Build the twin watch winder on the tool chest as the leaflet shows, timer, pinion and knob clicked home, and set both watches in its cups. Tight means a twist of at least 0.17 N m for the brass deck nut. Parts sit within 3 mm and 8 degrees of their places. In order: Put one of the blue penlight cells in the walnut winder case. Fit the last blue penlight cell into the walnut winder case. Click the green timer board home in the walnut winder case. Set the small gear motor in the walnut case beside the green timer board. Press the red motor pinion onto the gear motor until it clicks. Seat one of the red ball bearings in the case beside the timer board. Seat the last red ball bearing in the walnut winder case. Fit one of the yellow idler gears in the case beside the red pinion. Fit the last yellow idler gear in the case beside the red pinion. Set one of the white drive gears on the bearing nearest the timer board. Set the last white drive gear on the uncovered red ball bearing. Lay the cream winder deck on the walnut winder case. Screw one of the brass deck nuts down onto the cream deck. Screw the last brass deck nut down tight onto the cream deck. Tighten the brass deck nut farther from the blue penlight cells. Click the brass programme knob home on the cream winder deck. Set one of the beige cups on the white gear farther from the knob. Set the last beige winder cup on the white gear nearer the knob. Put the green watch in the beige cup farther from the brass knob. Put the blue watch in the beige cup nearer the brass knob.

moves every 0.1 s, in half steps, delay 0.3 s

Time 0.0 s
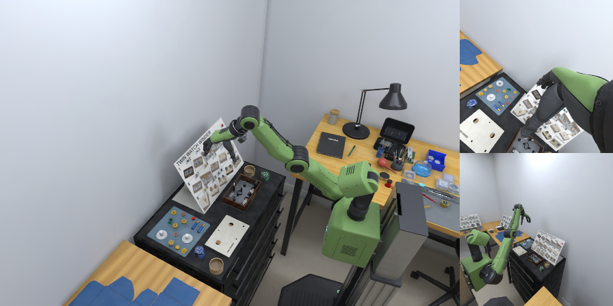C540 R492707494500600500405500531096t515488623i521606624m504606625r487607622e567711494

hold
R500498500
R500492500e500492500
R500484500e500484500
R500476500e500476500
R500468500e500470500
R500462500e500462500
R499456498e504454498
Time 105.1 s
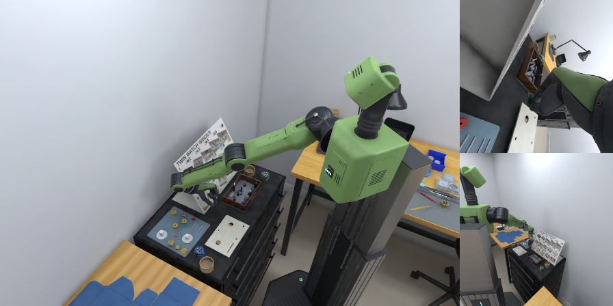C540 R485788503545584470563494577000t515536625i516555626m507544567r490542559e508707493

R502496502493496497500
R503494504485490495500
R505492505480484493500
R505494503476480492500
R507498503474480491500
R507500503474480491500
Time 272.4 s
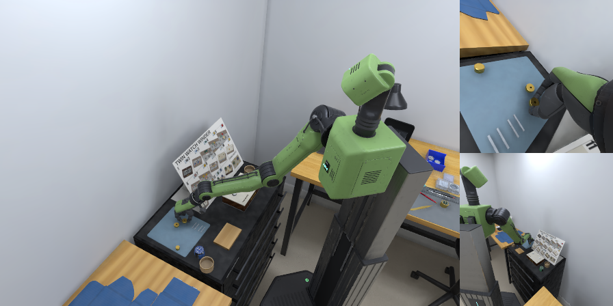C540 R451803492500600500400500507009t515529625i515562626m507544566r490541557e546739502

R603488518494514496500t502513497m500501498r500501499
R604492520494516496500
R601492523492518497500
R601490527494518496500
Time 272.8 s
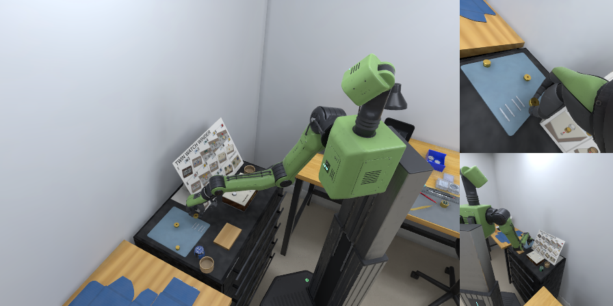C540 R467799495502600497401502515009t515529625i515562626m507544564r490542556e560745507

R599488534496518495500
R593486546497520497500
R584486557499522498500
R572484569502522499500
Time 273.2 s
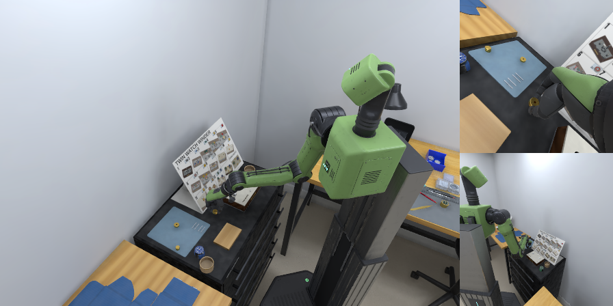C540 R488796500503600492404505527010t515529625i515562626m507545562r490543556e580748517

R557484581506524500500
R537482591509524501500
R521482599511522502500
R507484600512522504500
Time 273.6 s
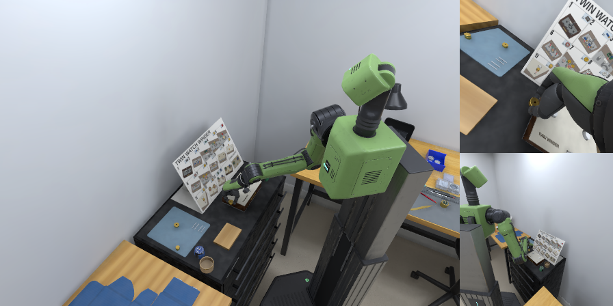C540 R507793516502600492411505545010t515529625i515562626m507545562r490543556e597740537

R498486595511520506500
R495498577508514505500
R495510553505508502500
R496508527
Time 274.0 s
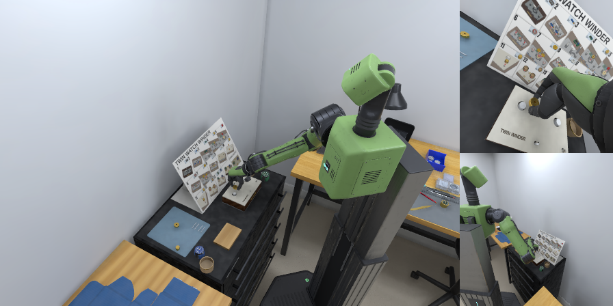C540 R509789537498600500419499559010t515529625i515562626m507545562r490543556e597728554

hold
R500498500502500499500
hold
hold
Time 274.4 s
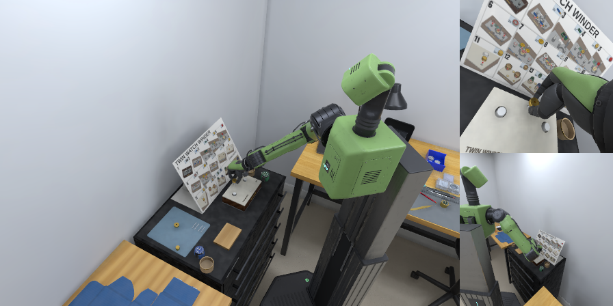C540 R509791544497600502421497561010t515529625i515562626m507545562r490543556e596724557

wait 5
R499506498500498500500
R499512498500496500500
R499514498500494500500
R500510500
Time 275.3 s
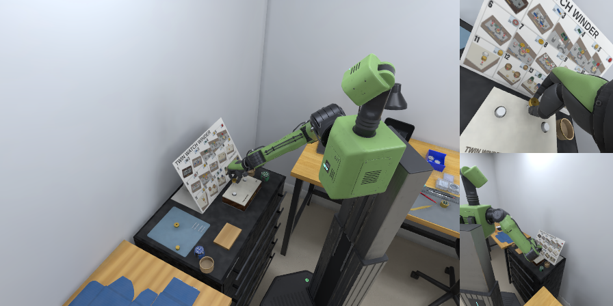C540 R509791544498600503421497561010t515529625i515562626m507545562r490543556e596725557

R500506500500498500500
hold
hold
hold
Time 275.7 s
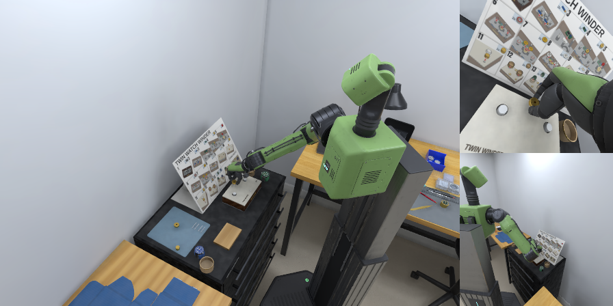C540 R509793544498600502419497559010t515529625i515562626m507545562r490543556e596726556

R500508500500498500500
R500514500499496498500
R499512498
hold
R500500500
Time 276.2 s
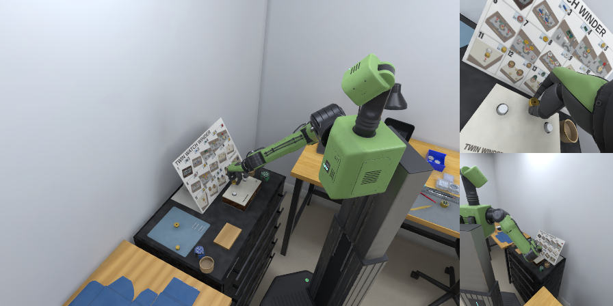C540 R508794544498600502419497558010t515529625i515562626m507545562r490543556e596726556

hold
hold
R500498500
hold
R498498501
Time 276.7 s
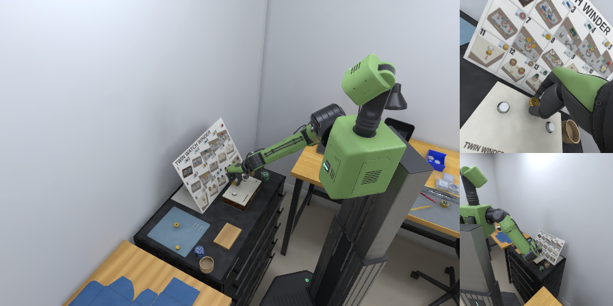C540 R508796544499600502418498557010t515529625i515562626m507545562r490543556e597727555

hold
R500498500500500500500
hold
Rt501511497i502489497m500500501
Rt500500499i500500499m500500502r500500502
Rt500495500i500505500m500500503r500499502
Rt496496500i503504500r500499503
Rt490499500i509501500m500500502
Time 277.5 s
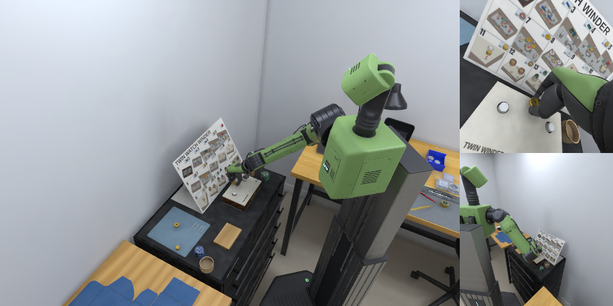C540 R509795544499600502418498557010t515528625i515563626m507545563r490543556e597726555

Rt486504500i513496500m500500502r500500502
Rt487507500i512493500
Rt495509500i506492500m500500502r500500502
Rt503511500i498490499
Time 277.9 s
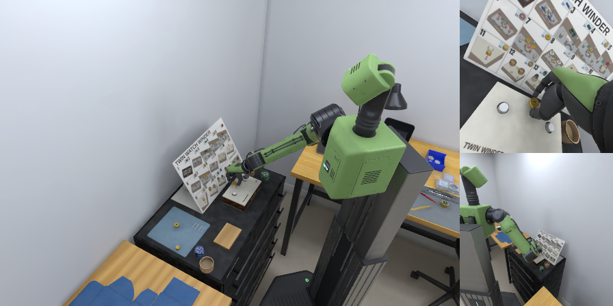C540 R508795544499600502418498557014t506526625i524565626m507545566r490542559e597726555

Rt509513499i493487497
Rt512508500
Ri495491497
R500500500t510505499i495492496
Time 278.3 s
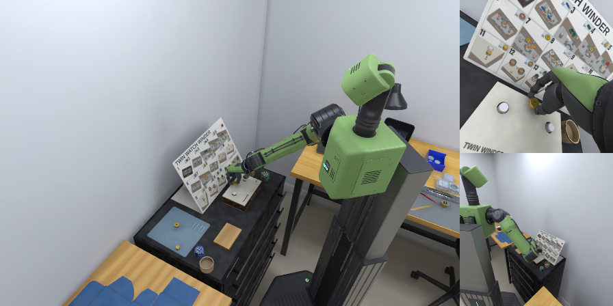C540 R508795544499600502418498557000t501535625i529557626m507545568r490542561e597726555

Rt510506498m500500501
Rt510506498i494491496r500500501
Rt511507497i494491496
Rt511509497i494490496
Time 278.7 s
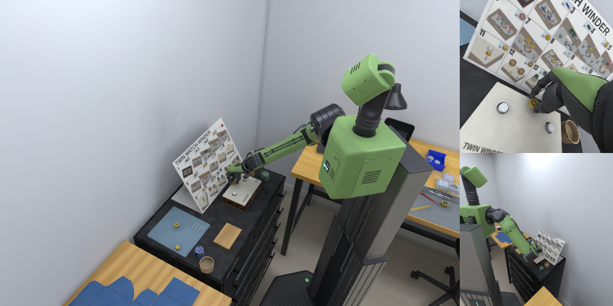C540 R508795544499600502418498557002t505535625i525558626m507545568r490542561e596726555

Rt511510497i496489496
Rt510512497i498488496
Rt504499500i497501500
Rt502497500i498503500
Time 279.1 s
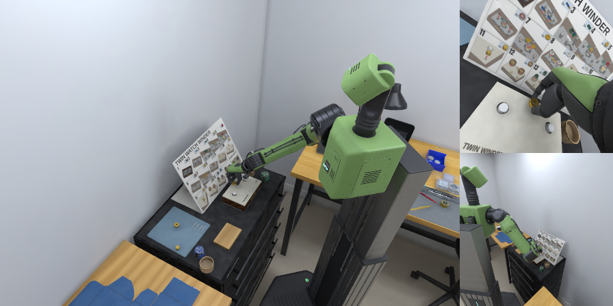C540 R508795544499600502418498557008t511530625i518561626m507545569r490542562e596726555

Rt501495500i499505500
Rt499497499i502503499
Rt493499500i507501500
Rt488503500i512497500
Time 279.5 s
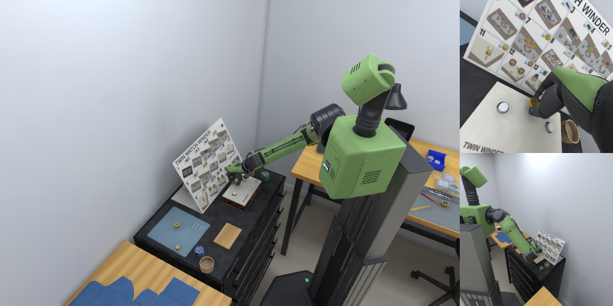C540 R508795544499600502418498557013t514526625i515565626m507545569r490542562e597726555

Rt486507500i513494500
Rt491508500i508493500
Rt500510500i501491499
Rt508512499i495488497
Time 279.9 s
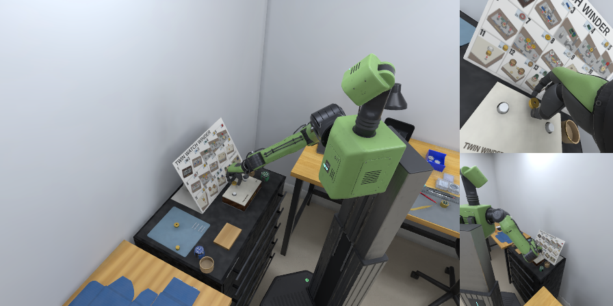C540 R508795544499600502418498557012t503527625i527564626m507545569r490542562e596726555

Rt510513498i493487496
Rt511507499i495492497
Ri495492497
Rt511507499i494492497
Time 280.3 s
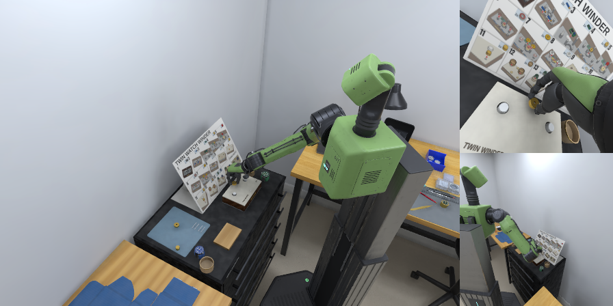C540 R508795544499600502418498557001t502535625i528556625m507545569r490542562e596726555

Rt511508498i494492496
Rt512509497i494491496
Rt512511497i495490496
Rt511512497i495490496
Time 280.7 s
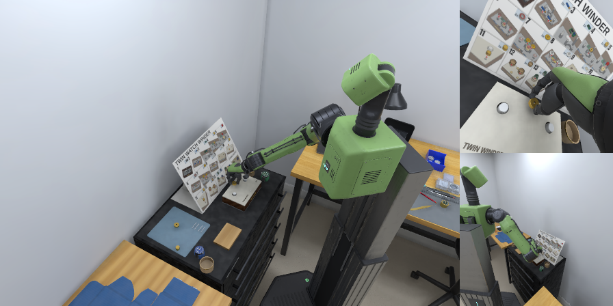C540 R508795544499600502418498557005t505532625i524559626m507545569r490542562e596726555

Rt510513496
Rt509514496
Rt503499500i498502500
Rt502496500i499505500
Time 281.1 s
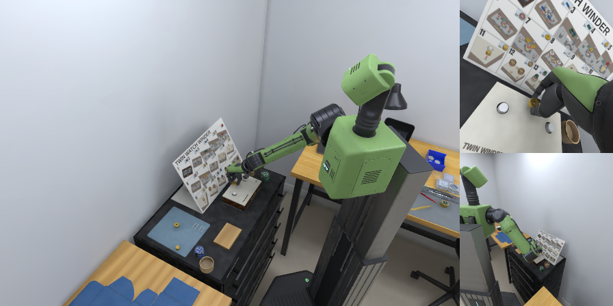C540 R508795544499600502418498557009t512529625i517562626m507545569r490542562e596726555

Rt500496500
Rt496498500i505503500
Rt489502500i510499500
Rt486506500i513495500
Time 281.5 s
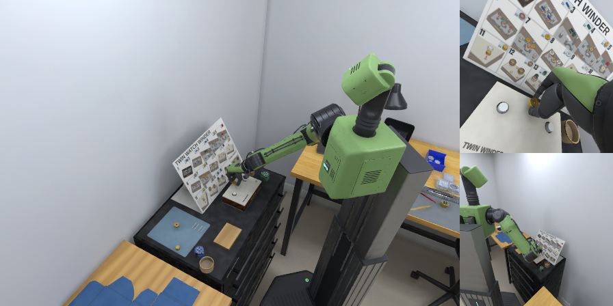C540 R508795544499600502418498557014t514526625i516565626m507545569r490542562e597726555

Rt488507499i511493499
Rt496509499i504492499
Rt505511499i497489498
Rt510512499i493487497
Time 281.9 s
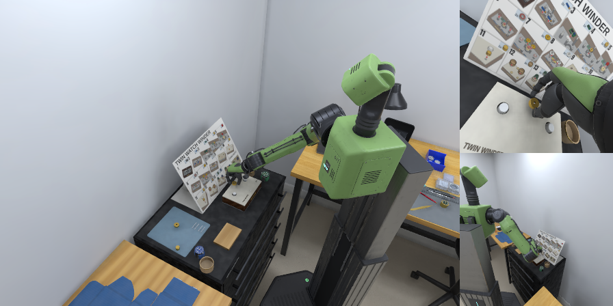C540 R508795544499600502418498557009t501529625i529562626m507545569r490542562e596726555

Rt512508500i494491498
Ri495492497
Rt512507499i495492497
Rt511508498i495491496
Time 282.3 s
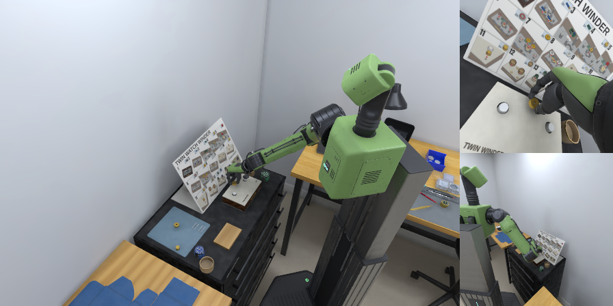C540 R508795544499600502418498557001t502535625i527557626m507545569r490542562e596726555

Rt511509497i494491496
Rt512510497i494490496
Rt512511497i495490496
Ri496489496
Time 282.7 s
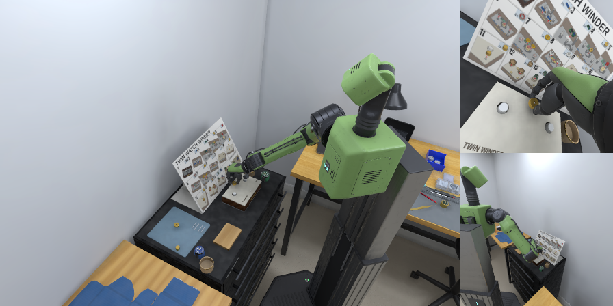C540 R508795544499600502418498557005t506531625i524559626m507545569r490542562e596726555

Rt509513496i497488496
Rt504500499i497501499
Rt502497499i498504499
Rt501496500i500505500
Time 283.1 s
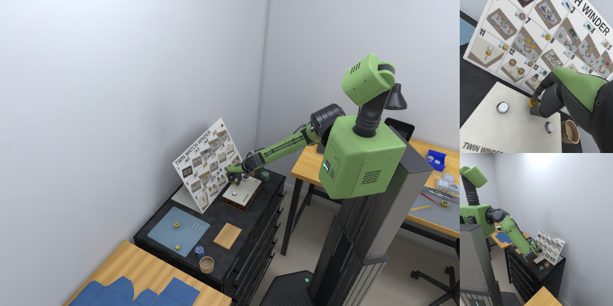C540 R508795544499600502418498557009t513529625i517562626m507545569r490542562e596726555

Rt498497500i503504500
Rt492500500i508501500
Rt487504500i512496500
Rt486507500i512493500
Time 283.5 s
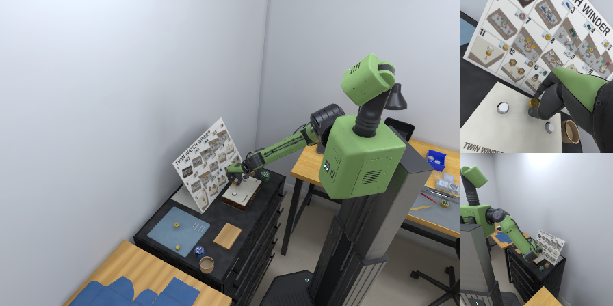C540 R508795544499600502418498557016t514525625i516566626m507545569r490542562e596726555

Rt493508500i507492500
Rt502510500i500490499
Rt509513499i494488497
Rt510512498i493488496
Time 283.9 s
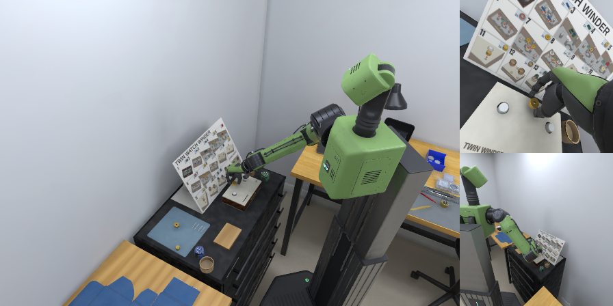C540 R508795544499600502418498557007t499530625i530561626m507545569r490542562e596726555

Rt511508499i495492497
Rt511507499i495492497
Ri495492497
Rt511508498i494492496
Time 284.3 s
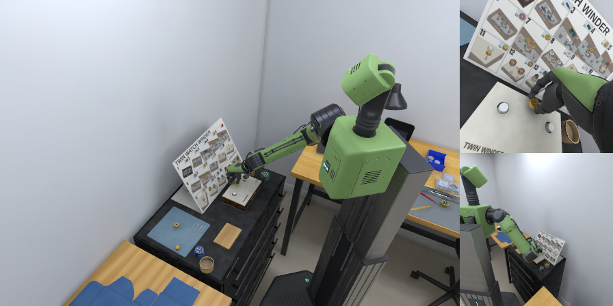C540 R508795544499600502418498557001t502535625i527556626m507545569r490542562e596726555

Rt512510497i494491496
Rt512511497i494490496
Rt511512496i495489496
Rt510513496
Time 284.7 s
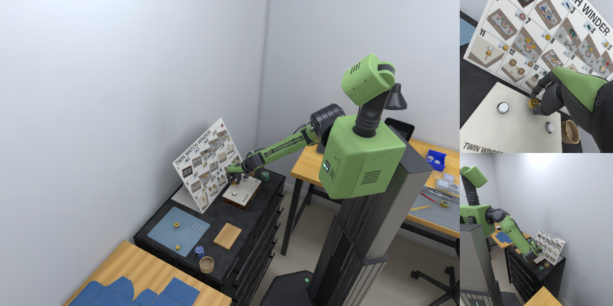C540 R508795544499600502418498557006t506531625i523560626m507545569r490542562e596726555

Rt509514496i499488496
Rt503499500i498502500
Rt501496500i499505500
Rt499496500i501505500
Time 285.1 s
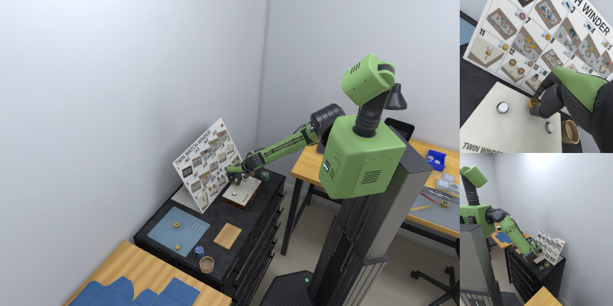C540 R508795544499600502418498557010t514528625i516562626m507545569r490542562e596726555

Rt494498500i506502500
Rt489502500i511498500
Rt486506500i513494500
Rt490508499i509493499
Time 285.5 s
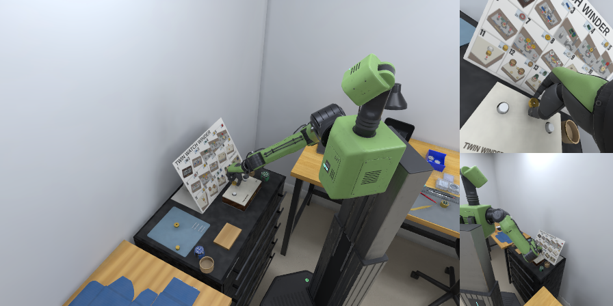C540 R508795544499600502418498557015t514525625i516566626m507545569r490542562e596726555

Rt498510499i503492499
Rt506512499i496489498
Rt510513499i493487497
Rt511508500i494491497
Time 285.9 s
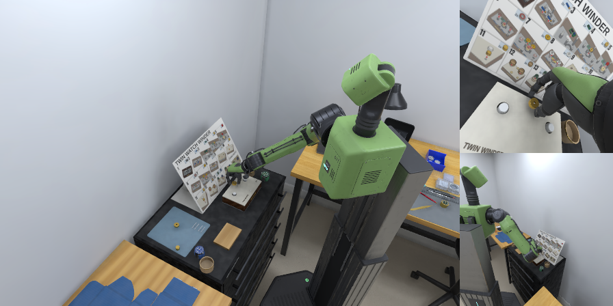C540 R508795544499600502418498557007t500531625i530560626m507545569r490542562e596726555

Ri495492497
Rt511507499
Rt512508498i495492496
Rt512509497i494491496
